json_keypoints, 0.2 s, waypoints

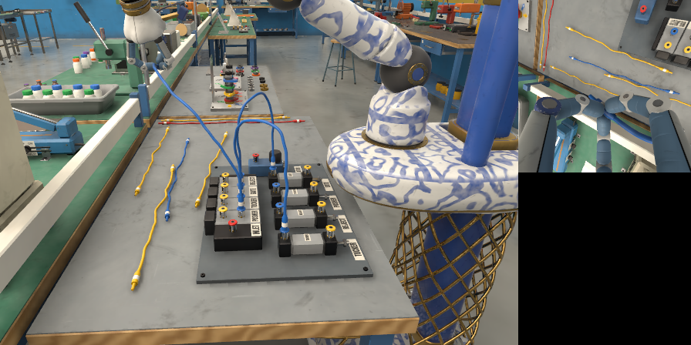R 638 -67 1131, -12 -42 -90, 22 87 -44, 7, tips 0 -10 129, 11 3 133, -12 6 132. Base. Camera 437 870 1309, -4 -89 -45, -100 4 -1
{"arm": {"points": [652.0, -16.5, 1239.1, 635.0, -79.2, 1137.3, 641.0, -55.6, 1125.4], "thumb": [0.0, -9.6, 129.1], "index": [10.8, 3.2, 132.6], "middle": [-12.5, 5.8, 132.1]}, "base": [0.0, 0.0, 0.000]}

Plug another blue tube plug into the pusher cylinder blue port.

{"arm": {"points": [651.9, -17.2, 1239.5, 635.7, -76.3, 1135.9, 640.1, -58.9, 1127.1], "thumb": [0.0, -8.4, 128.8], "index": [2.7, 1.0, 127.5], "middle": [-4.7, 2.4, 127.0]}, "base": [-7.0, 5.9, 0.000]}
